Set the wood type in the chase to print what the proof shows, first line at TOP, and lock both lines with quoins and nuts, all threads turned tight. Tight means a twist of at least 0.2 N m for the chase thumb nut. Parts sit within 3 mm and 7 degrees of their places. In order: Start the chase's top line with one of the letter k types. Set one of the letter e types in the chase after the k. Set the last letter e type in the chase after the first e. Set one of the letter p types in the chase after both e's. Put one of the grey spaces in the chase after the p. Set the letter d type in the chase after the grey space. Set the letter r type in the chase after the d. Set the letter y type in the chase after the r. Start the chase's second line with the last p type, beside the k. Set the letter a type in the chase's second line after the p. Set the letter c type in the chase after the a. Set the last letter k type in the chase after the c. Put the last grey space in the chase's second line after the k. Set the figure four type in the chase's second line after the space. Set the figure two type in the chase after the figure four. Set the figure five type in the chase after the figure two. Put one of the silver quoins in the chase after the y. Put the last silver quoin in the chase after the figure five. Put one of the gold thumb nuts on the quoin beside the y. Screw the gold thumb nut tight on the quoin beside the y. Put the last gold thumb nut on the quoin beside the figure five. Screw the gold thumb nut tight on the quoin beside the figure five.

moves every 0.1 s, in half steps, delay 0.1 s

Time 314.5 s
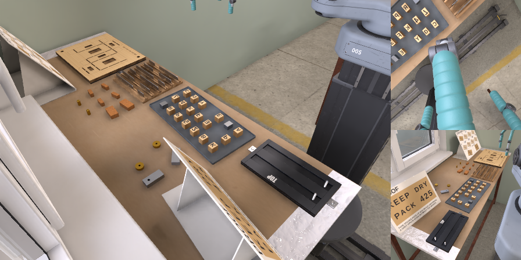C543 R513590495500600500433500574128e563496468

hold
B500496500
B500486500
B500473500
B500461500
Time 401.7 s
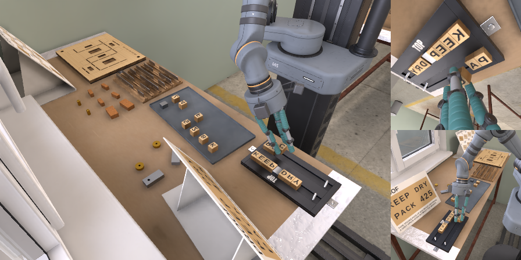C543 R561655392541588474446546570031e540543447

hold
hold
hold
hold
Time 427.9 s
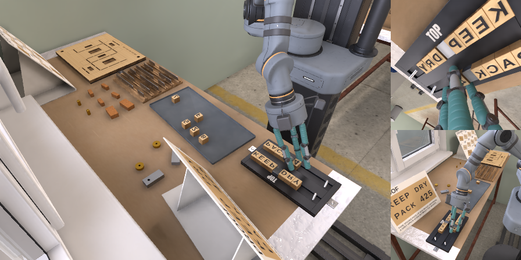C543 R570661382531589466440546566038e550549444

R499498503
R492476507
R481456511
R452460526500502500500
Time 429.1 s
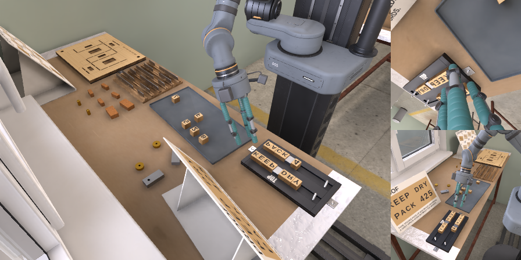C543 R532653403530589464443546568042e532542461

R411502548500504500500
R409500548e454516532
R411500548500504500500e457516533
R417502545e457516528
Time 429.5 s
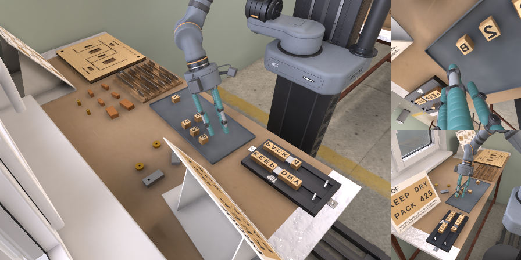C543 R512653414529588463445547569042e522545469

R423506541e456518520
R443514530501502502500e466518512
R462520518e477522508
R482514509e488512502
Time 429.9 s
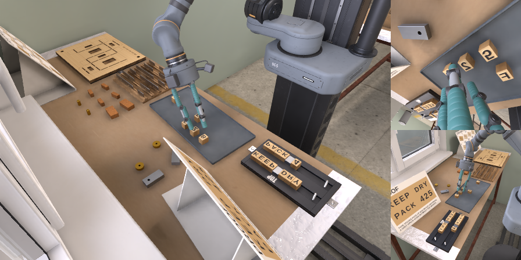C543 R497655421529588463446547570042e512549474

R495504504e498500501
Re502498499
hold
hold
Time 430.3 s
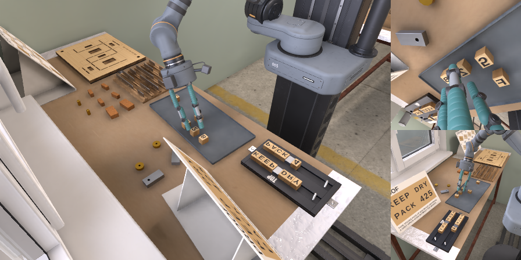C543 R496656422528588463446547570042e511550474

hold
R499516496
R496530495
R496528495
R499518498500502500500
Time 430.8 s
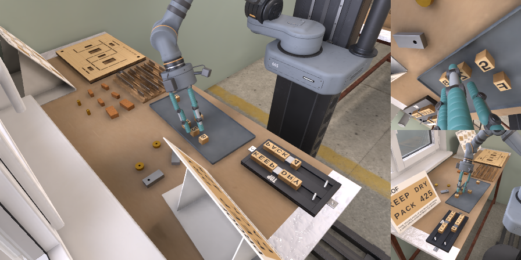C543 R495660422528588463446547570042e510552473

R500510500
hold
hold
R500500500500500500488
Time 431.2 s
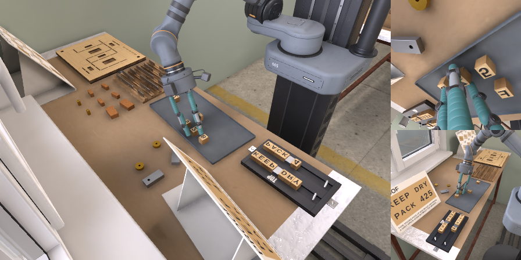C543 R495662422528588463447547570042e509554472

hold
hold
hold
R500494500500500500494
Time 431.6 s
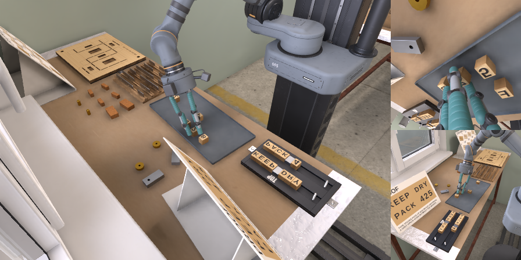C543 R495662422528588463447547570031e509554472

R504470499
R511446494501498497500
R539446479
R569462462503498497505
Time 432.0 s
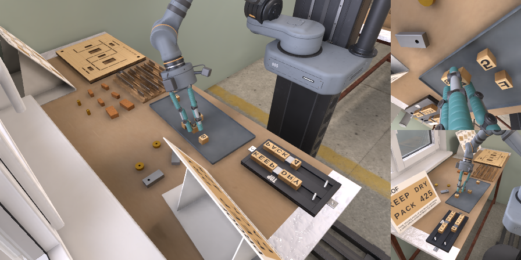C543 R496656421529588463447547570031e511550473

R585482452505498496500
R588494449504496494500
R588498449
R588500451501498497500e542498470
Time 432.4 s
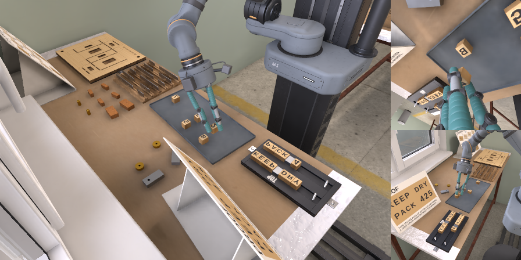C543 R513651411531589466446546571031e520544467

R590500450503498497500
R590498448502498495500
R590500448502496495500
R588500449
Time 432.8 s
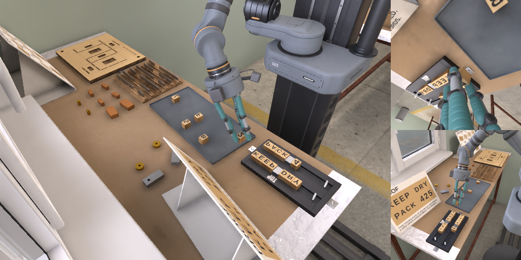C543 R533651400534589468447546571031e530543459

R588498451501498497500
R588498451502498495500
R588500449502498495500
R586502449503498497500
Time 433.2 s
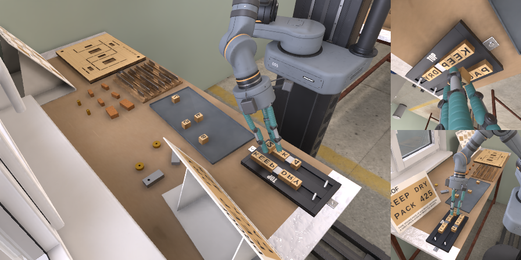C543 R553650389537588471446546571031e538543450

R585506452501496497500
R574514458501498497500
R548528474
R520536486499500498500
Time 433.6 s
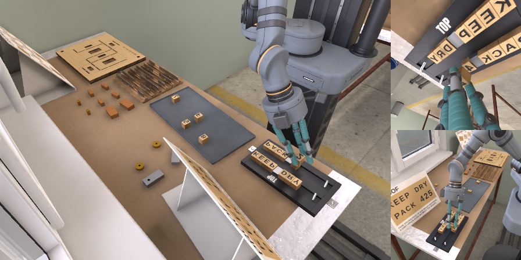C543 R571652378539588474446545571031e546545439

R507524495
R500508500
hold
hold
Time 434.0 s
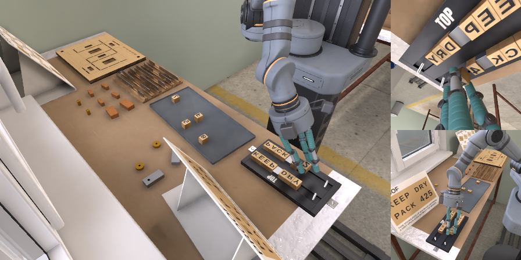C543 R574658377540588474446546571031e548549436

hold
R497504503500496500500
R496508506500494500500
R495510504
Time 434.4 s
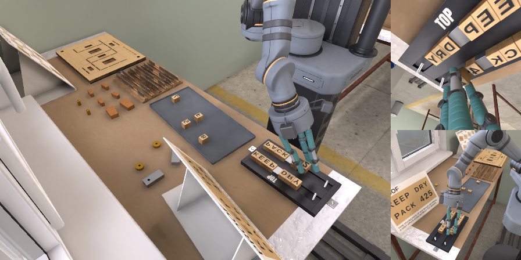C543 R574658377540588475445546570031e547549436

R498508501
R498504501498500501500
R498502501495500504500
R501502502488500513500
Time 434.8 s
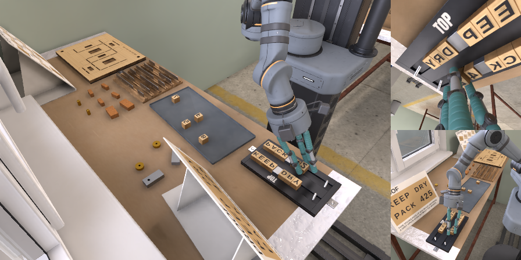C543 R573660378541588475444546569031e547550436

R501504504483500519500
R499506504488498513500
R496508506
R495508504
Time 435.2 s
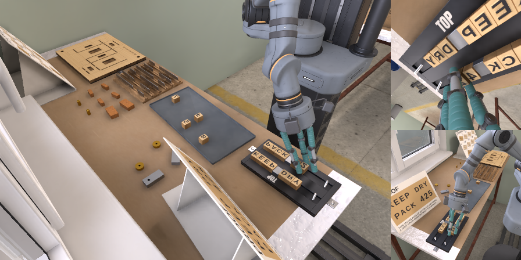C543 R574660379531589466439546565031e552549441

R497502503502500499510
R499500503501502502508
R500502500500500500500
hold
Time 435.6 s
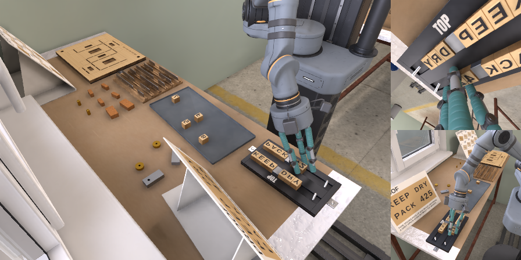C543 R573661379531589467439546565035e551549442

R498498501
R489476506
R478454515500502500500
R452460532
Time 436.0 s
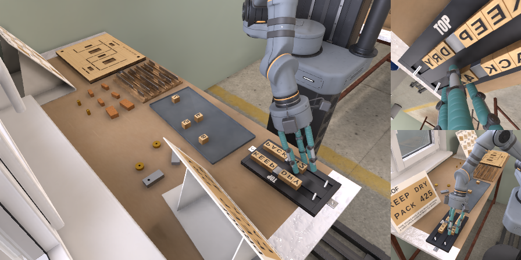C543 R572659380532589467439546565039e551548443

R426480548500502500503
R412494556502504499500
R410498556
R412500556500502500500e459502545
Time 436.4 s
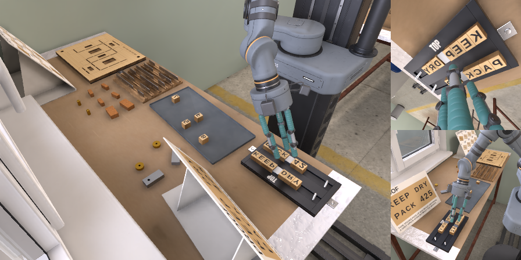C543 R557653389531589465441546566042e544542452

R410502556500504500500e459506545
R410502556
R410502556502504499500
R409502555
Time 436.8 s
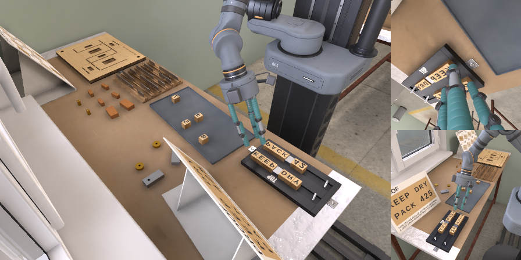C543 R535653403531588465443547567042e531543464

R409500555500502500500
R410500556501504502500
R412500556501504502500
R412500556500504500500
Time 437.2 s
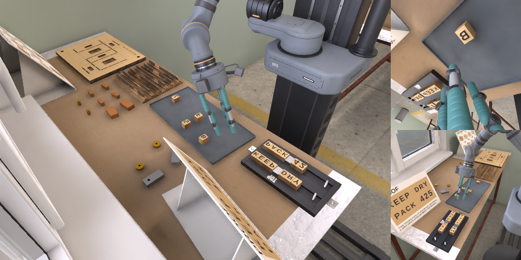C543 R517653414530588464444547568042e524544470

R409502555
R413504553500504500500
R424506547
R443512536503502501500
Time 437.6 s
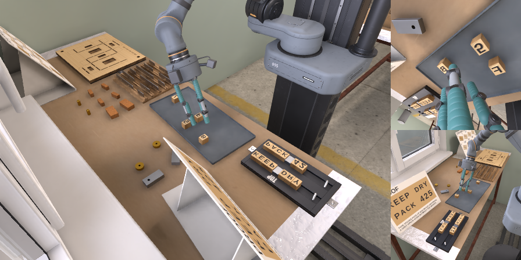C543 R496653427530588462447548570042e510549478

R461518523
R482514509
R494506502
Re506506504
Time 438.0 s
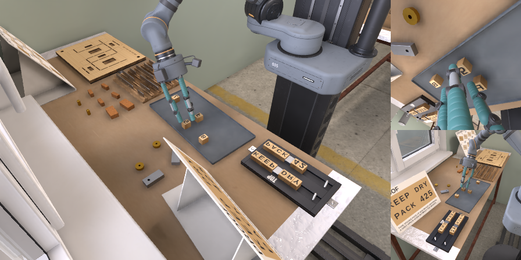C543 R489656432530588463447547570042e507551479

hold
hold
R497516497
R496532495
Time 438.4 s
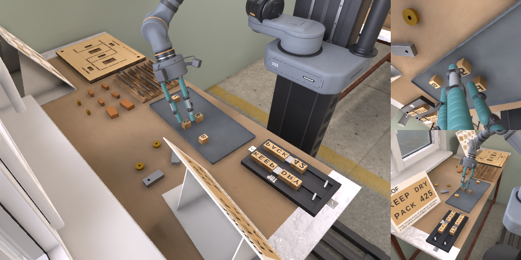C543 R488656432529588463446547570042e507552480

R497530497
R499518498
R500508500
hold
